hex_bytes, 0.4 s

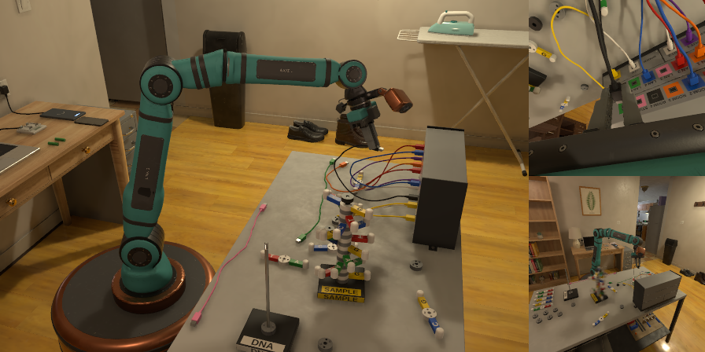R 319 652 1361, 34 90 -27, 60 1 80, 15. Base. Camera 897, -1 49 87, 100 2 0

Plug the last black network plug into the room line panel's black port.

5FE9FABA96A080D511FFF800800800
